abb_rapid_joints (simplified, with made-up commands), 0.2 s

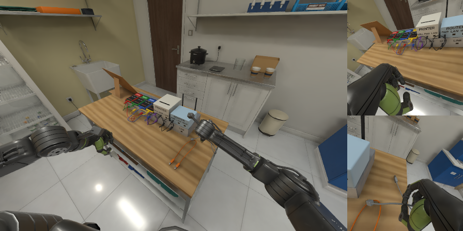R joints 59 12 -68 86 20 -100 102, 560 -33 104, 11 15 -98, 76 -64 -1, 0, tips 18 36 106, 22 48 108, 7 45 64, -10 43 56, -22 42 52. L joints 98 111 -102 143 58 -60 70, 326 371 197, 10 -24 -97, -91 -43 1, 10, tips 17 -29 106, 18 -64 108, 7 -43 74, -10 -41 66, -21 -39 60. Torso joints 468. Base. Head 16 39. Camera 105 26 628, 75 21 -63, 27 -96 0
T_ROB_R: MoveAbsJ [58.9,11.6,-68.2,86.4,19.8,-99.7,102.4], v10, fine, tool0;
T_ROB_R: g_MoveTo 0.0;
T_ROB_R: Set_thumb [18.1,36.4,106.2];
T_ROB_R: Set_index [21.6,47.9,107.5];
T_ROB_R: Set_middle [6.7,44.8,63.5];
T_ROB_R: Set_ring [-10.0,42.7,56.4];
T_ROB_R: Set_little [-22.1,42.1,51.7];
T_ROB_L: MoveAbsJ [97.8,111.0,-102.0,142.9,57.7,-60.0,69.8], v10, fine, tool0;
T_ROB_L: g_MoveTo 9.6;
T_ROB_L: Set_thumb [17.5,-29.2,106.2];
T_ROB_L: Set_index [17.6,-64.5,108.0];
T_ROB_L: Set_middle [6.7,-43.3,74.0];
T_ROB_L: Set_ring [-10.0,-40.6,65.9];
T_ROB_L: Set_little [-21.4,-38.9,59.8];
Set_torso [468.3];
Set_base [0.0,0.0,0.0];
Set_head [15.6,39.0];

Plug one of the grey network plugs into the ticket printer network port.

T_ROB_R: MoveAbsJ [61.6,15.3,-68.2,91.9,24.6,-96.8,95.0], v150, fine, tool0;
T_ROB_R: g_MoveTo 0.3;
T_ROB_R: Set_thumb [18.0,40.9,104.5];
T_ROB_R: Set_index [20.8,43.7,104.6];
T_ROB_R: Set_middle [6.7,44.8,63.6];
T_ROB_R: Set_ring [-10.1,42.8,56.2];
T_ROB_R: Set_little [-21.8,42.0,51.9];
T_ROB_L: MoveAbsJ [97.9,111.0,-101.8,142.9,58.0,-60.2,69.7], v10, fine, tool0;
T_ROB_L: Set_thumb [17.5,-29.1,106.2];
T_ROB_L: Set_middle [6.6,-43.3,74.1];
T_ROB_L: Set_ring [-10.0,-40.7,65.6];
T_ROB_L: Set_little [-20.8,-39.0,59.1];
Set_torso [467.0];
Set_base [-0.1,0.0,0.0];
